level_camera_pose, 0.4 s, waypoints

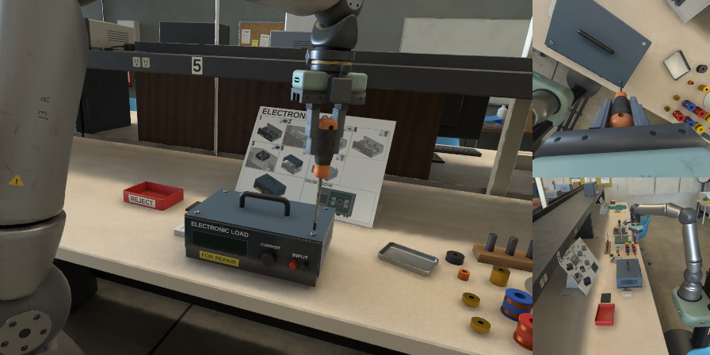R 103 123 579, 1 100 0, 95 -1 30, 32. Base. Camera 388, 2 30 95, 100 -6 0
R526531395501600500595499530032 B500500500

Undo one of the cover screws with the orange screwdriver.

R526531394500600501580500440022
